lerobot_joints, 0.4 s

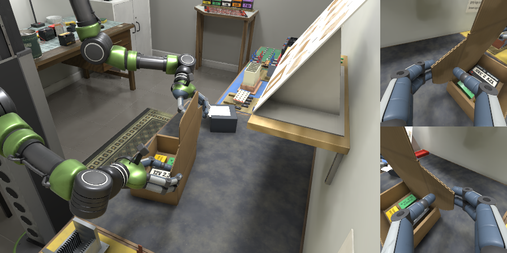R joints 10 11 72 69 -99 6, 601 -113 173, 60 68 -42, 75 -66 0, 32, tips 0 -25 145, 12 24 147, -12 25 146. L joints 25 3 81 70 -100 7, 564 196 172, 74 -53 -43, -58 -81 0, 33, tips 0 27 145, 12 -24 146, -12 -24 147. Torso joints 784. Base. Camera 833 -593 691, -29 77 -57, 93 37 3
{"right_j1.pos": 10.0, "right_j2.pos": 11.2, "right_j3.pos": 72.3, "right_j4.pos": 69.1, "right_j5.pos": -98.6, "right_j6.pos": 6.3, "right_grip.pos": 25, "right_thumb_x.pos": 0.0, "right_thumb_y.pos": -24.7, "right_thumb_z.pos": 145.4, "right_index_x.pos": 11.5, "right_index_y.pos": 24.0, "right_index_z.pos": 146.6, "right_middle_x.pos": -11.5, "right_middle_y.pos": 25.0, "right_middle_z.pos": 146.3, "left_j1.pos": 24.7, "left_j2.pos": 3.1, "left_j3.pos": 80.9, "left_j4.pos": 70.1, "left_j5.pos": -100.5, "left_j6.pos": 7.0, "left_grip.pos": 27, "left_thumb_x.pos": 0.0, "left_thumb_y.pos": 26.5, "left_thumb_z.pos": 145.1, "left_index_x.pos": 11.5, "left_index_y.pos": -24.1, "left_index_z.pos": 146.5, "left_middle_x.pos": -11.5, "left_middle_y.pos": -24.0, "left_middle_z.pos": 146.6, "t1.pos": 784.2, "forward.pos": 0.0, "left.pos": 0.0, "turn_left.pos": 0.0}

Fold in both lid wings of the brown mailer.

{"right_j1.pos": 10.2, "right_j2.pos": 10.7, "right_j3.pos": 72.8, "right_j4.pos": 69.1, "right_j5.pos": -98.9, "right_j6.pos": 6.3, "right_grip.pos": 14, "right_thumb_x.pos": 0.0, "right_thumb_y.pos": -16.7, "right_thumb_z.pos": 145.4, "right_index_x.pos": 11.5, "right_index_y.pos": 16.1, "right_index_z.pos": 146.6, "right_middle_x.pos": -11.5, "right_middle_y.pos": 18.7, "right_middle_z.pos": 146.3, "left_j1.pos": 24.9, "left_j2.pos": 2.6, "left_j3.pos": 81.6, "left_j4.pos": 70.2, "left_j5.pos": -100.7, "left_j6.pos": 7.1, "left_grip.pos": 16, "left_thumb_x.pos": 0.0, "left_thumb_y.pos": 20.1, "left_thumb_z.pos": 145.1, "left_index_x.pos": 11.5, "left_index_y.pos": -16.2, "left_index_z.pos": 146.5, "left_middle_x.pos": -11.5, "left_middle_y.pos": -16.3, "left_middle_z.pos": 146.6, "t1.pos": 784.2, "forward.pos": 0.0, "left.pos": 0.0, "turn_left.pos": 0.0}
